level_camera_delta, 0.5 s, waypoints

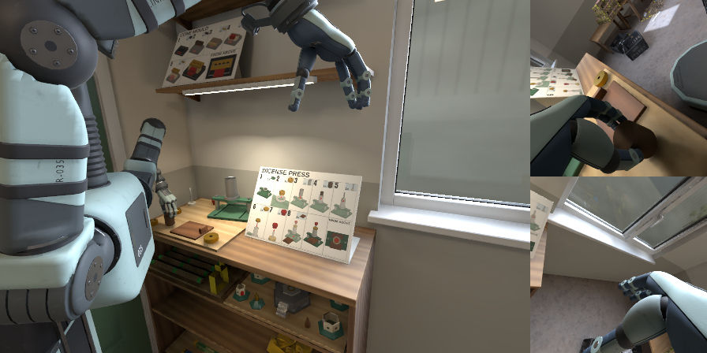R 90 -4 384, 0 100 0, 97 0 23, 81, tips 13 -10 103, 18 89 104, 3 90 105, -11 90 102. L -448 436 1013, 0 100 -1, -82 1 58, 35, tips 13 -14 105, 20 -62 106, 5 -61 106, -9 -35 49. Base. Camera 507, -1 26 96, 100 5 0

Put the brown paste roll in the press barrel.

R501500499 L591432457500489500486t501485498i499507499m501508498r500499498 B500500500
